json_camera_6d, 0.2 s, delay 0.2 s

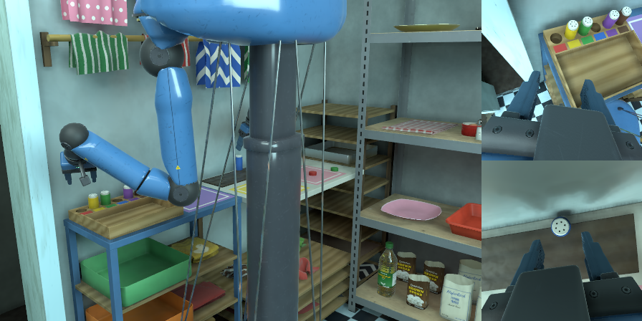R 13 -68 2190, -30 81 50, 68 -18 71, 56. L -490 53 1406, -20 52 83, 95 -9 28, 60. Base. Camera 1323, -1 -97 -24
{"right": {"position": [0.013, -0.068, 2.190], "rotation": [-0.666, -0.554, 0.499, 0.682, -0.181, 0.709], "gripper": 0.056}, "left": {"position": [-0.490, 0.053, 1.406], "rotation": [-0.220, -0.848, 0.482, 0.955, -0.087, 0.284], "gripper": 0.060}, "base": [0.000, 0.000, 0.000]}

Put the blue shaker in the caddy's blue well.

{"right": {"position": [0.010, -0.060, 2.195], "rotation": [-0.666, -0.554, 0.499, 0.682, -0.182, 0.709], "gripper": 0.056}, "left": {"position": [-0.490, 0.053, 1.406], "rotation": [-0.220, -0.848, 0.482, 0.955, -0.087, 0.284], "gripper": 0.060}, "base": [0.000, 0.000, 0.000]}
